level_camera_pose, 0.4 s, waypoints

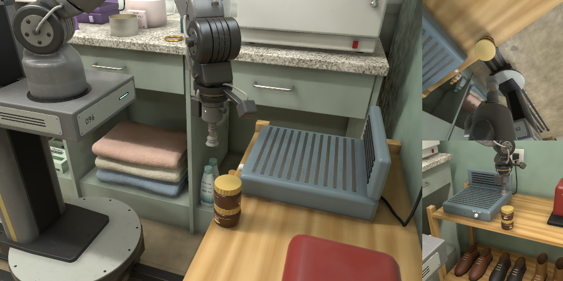R 4 339 587, 0 100 0, -63 0 -78, 40. Camera 523, 0 49 87, 100 -1 0
R501585397500600500437500422040

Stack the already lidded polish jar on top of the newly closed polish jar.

done
